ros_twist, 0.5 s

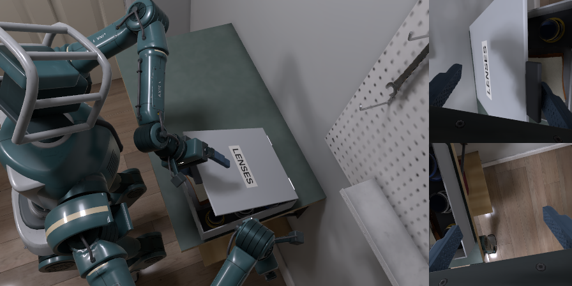R 406 -386 207, 26 1 -97, 0 -100 -1, 110. L 361 -145 231, 62 -23 -75, -69 28 -66, 101. Base. Camera 164 -510 1119, 24 42 -87, 93 -36 7

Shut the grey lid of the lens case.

right_twist: {linear: {x: 0.000, y: 0.000, z: 0.000}, angular: {x: 0.00, y: 0.00, z: 0.00}}
right_gripper: {position: 0.110}
left_twist: {linear: {x: -0.063, y: -0.007, z: -0.181}, angular: {x: 0.04, y: 0.08, z: -0.01}}
left_gripper: {position: 0.101}
cmd_vel: {linear: {x: 0.000, y: 0.000}, angular: {z: 0.000}}
